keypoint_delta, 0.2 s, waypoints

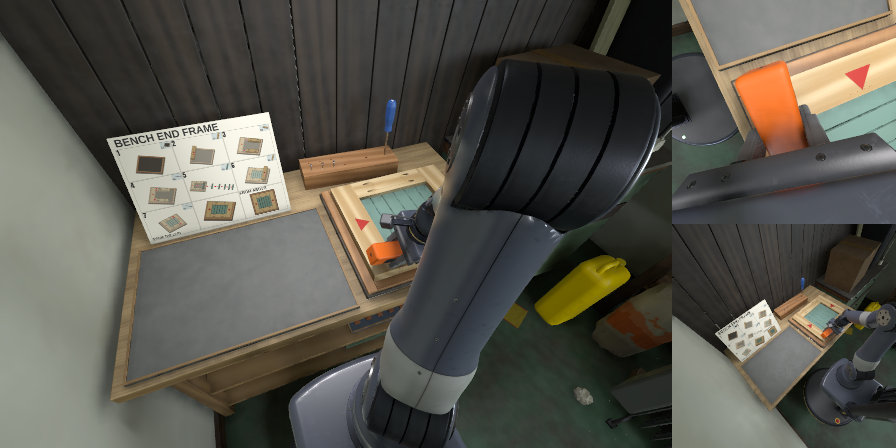R 135 580 412, -33 93 19, -25 -28 93, 42. Base. Head -20 49. Camera 680, 0 75 66, 100 0 0

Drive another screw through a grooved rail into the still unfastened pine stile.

R509502503497497510502503491 B500500500 E501499
